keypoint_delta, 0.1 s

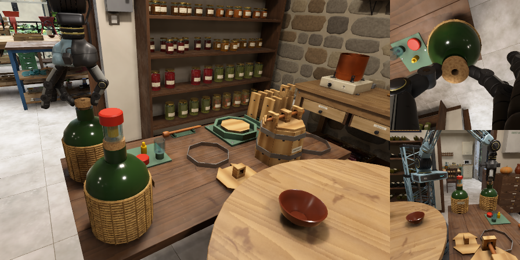R -331 255 702, -1 100 0, -99 -1 -16, 40, tips 0 -32 175, 30 95 176, 0 31 177, -30 95 176. Base. Camera 517, 2 44 90, 100 -5 0

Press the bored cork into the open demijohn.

R500512500484500498516501503t500535484i500500500m500446471r500500500 B500500500
